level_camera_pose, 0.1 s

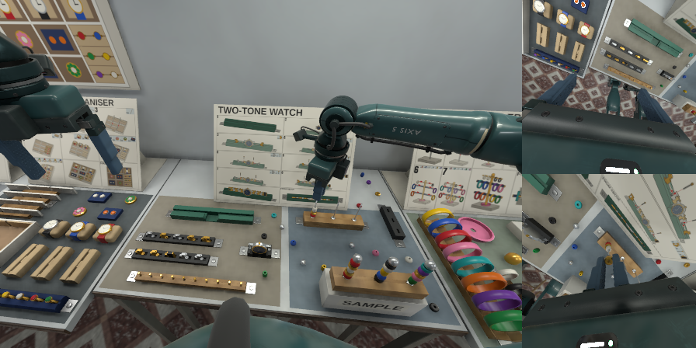R 149 371 368, 1 100 1, 58 -1 82, 14. L -300 202 257, 0 100 1, 99 0 11, 110. Base. Camera 491, 0 64 77, 100 0 0
R537593342501600501558499582014 L425551314500600501599500511110 B500500500

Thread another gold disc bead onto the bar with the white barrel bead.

R537593342501600501558499582010
